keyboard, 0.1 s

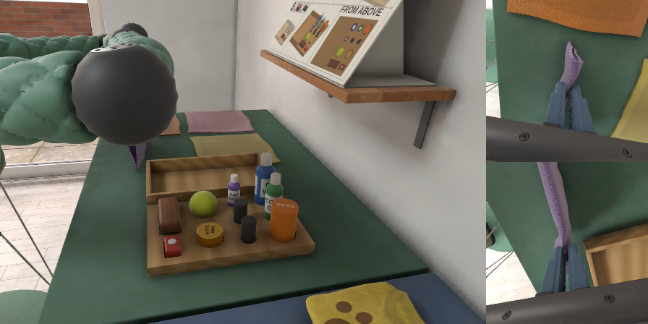R -281 330 865, 0 100 -1, 98 0 20, 6. L -316 330 1040, 0 100 -1, 98 0 20, 7. Base. Camera 460, 2 44 90, 100 -4 0

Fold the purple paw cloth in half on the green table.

R> d3 f6 w1 L> d3 f6 w1
